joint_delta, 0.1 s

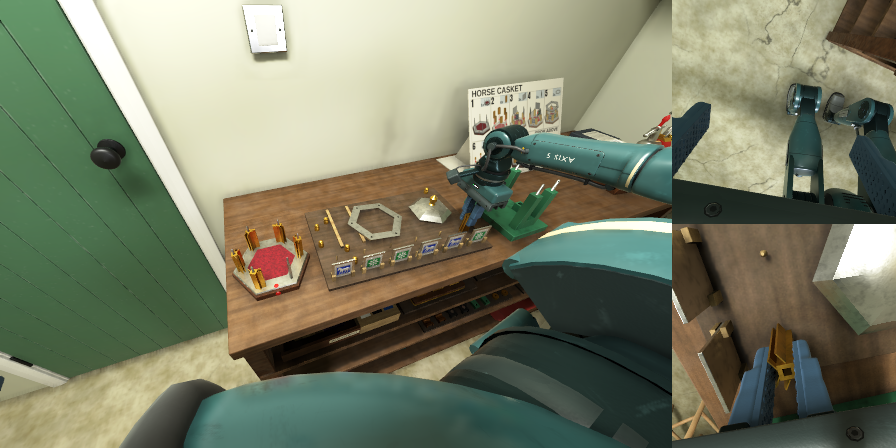R joints 79 93 -92 90 -90 78 -80, 345 -576 54, -1 -1 -100, 98 -22 0, 16. L joints -8 130 21 133 127 -71 47, 304 263 233, 1 0 -100, 0 -100 0, 110. Torso joints 372. Base. Head -29 43. Camera 101 -41 485, 63 -36 -69, -49 -87 0

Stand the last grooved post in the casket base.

R507504511505499518501484 L501499499500500500500500 B500500500
